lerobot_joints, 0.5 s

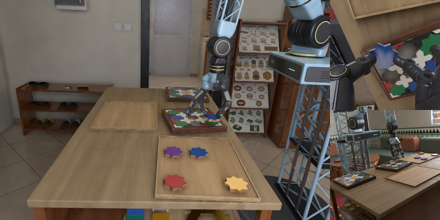R joints -22 36 -3 135 10 10 22, 478 146 89, 0 0 -100, 98 -22 0, 34, tips 0 -30 175, 30 98 174, 0 27 178, -30 100 174. Torso joints 586. Base. Camera 680 1173 466, 0 -94 -34, -100 -2 4
{"j1.pos": -21.8, "j2.pos": 35.6, "j3.pos": -2.8, "j4.pos": 135.0, "j5.pos": 10.1, "j6.pos": 9.7, "j7.pos": 22.0, "grip.pos": 23, "thumb_x.pos": 0.0, "thumb_y.pos": -30.3, "thumb_z.pos": 175.4, "index_x.pos": 30.3, "index_y.pos": 98.1, "index_z.pos": 174.3, "middle_x.pos": 0.0, "middle_y.pos": 27.5, "middle_z.pos": 177.6, "ring_x.pos": -30.3, "ring_y.pos": 100.1, "ring_z.pos": 174.2, "t1.pos": 586.0, "forward.pos": 0.0, "left.pos": 0.0, "turn_left.pos": 0.0}

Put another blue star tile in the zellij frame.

{"j1.pos": -8.1, "j2.pos": 36.7, "j3.pos": -1.4, "j4.pos": 136.7, "j5.pos": 5.1, "j6.pos": 6.7, "j7.pos": 12.5, "grip.pos": 13, "thumb_x.pos": 0.0, "thumb_y.pos": -10.8, "thumb_z.pos": 168.4, "index_x.pos": 30.3, "index_y.pos": 94.5, "index_z.pos": 176.5, "middle_x.pos": 0.0, "middle_y.pos": -3.5, "middle_z.pos": 164.6, "ring_x.pos": -30.3, "ring_y.pos": 94.7, "ring_z.pos": 176.1, "t1.pos": 585.9, "forward.pos": 0.0, "left.pos": 0.0, "turn_left.pos": 0.0}
